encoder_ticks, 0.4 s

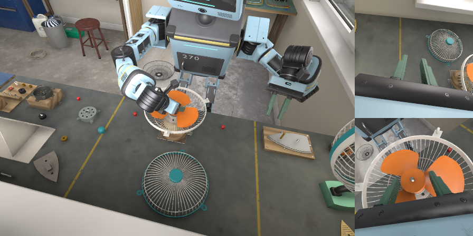R joints 121 14 -82 59 -49 109 -100, 507 -50 187, -65 29 -70, 41 91 0, 68. L joints 92 51 -22 117 -117 100 28, 564 316 296, 69 -15 -71, -21 -98 0, 30. Torso joints 345. Base. Camera 1091 65 797, -64 -11 -76, -22 97 4
3427,2211,1114,2724,1488,3293,910,68,3099,2623,1801,3379,712,3190,2372,30,345,0,0,2048

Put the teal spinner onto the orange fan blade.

3438,2210,1121,2725,1495,3301,920,68,3098,2624,1801,3379,712,3189,2372,30,345,0,0,2048
